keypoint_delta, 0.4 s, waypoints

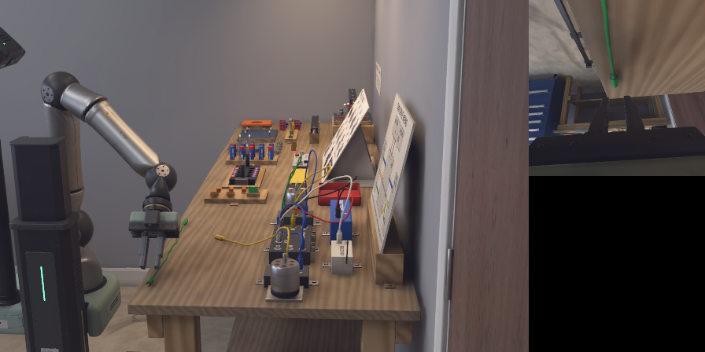R -270 620 1563, -6 70 -71, 100 0 -8, 21. Base. Camera 670, 0 26 97, 100 2 0

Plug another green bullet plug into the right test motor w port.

R500514501504501500495500501 B500500500
